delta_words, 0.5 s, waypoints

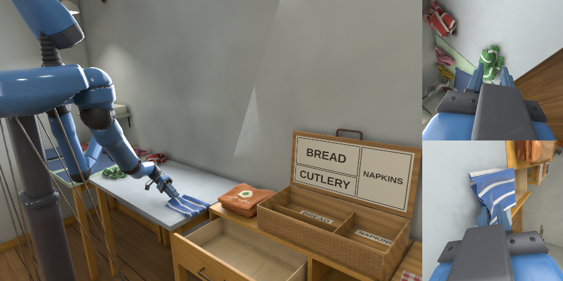R -243 708 1476, 64 58 -50, 41 -81 -42, 22. L -654 575 1821, 9 88 46, -42 45 -79, 39. Base. Camera 1547, -2 27 96, 100 7 0

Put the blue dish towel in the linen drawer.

R left 10 up 3 away 11 L right 0 B500500500
